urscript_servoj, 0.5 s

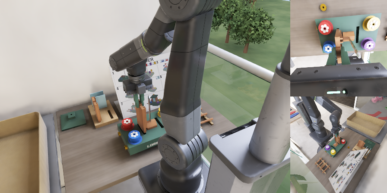R joints -18 7 115 0 58 18, 350 27 227, 0 0 -100, 0 -100 0, 12. Torso joints 470. Base. Camera -294 258 738, 76 -31 -57, -41 -91 -6
servoj([-0.3183, 0.1281, 2.0012, -0.0013, 1.0132, 0.3150])
rq_move(228)
set_torso([0.470])
set_base([0.000, 0.000, 0.0000])

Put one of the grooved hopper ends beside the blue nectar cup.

servoj([-0.3193, 0.1657, 2.0272, -0.0014, 0.9494, 0.3160])
rq_move(255)
set_base([0.000, 0.000, 0.0003])
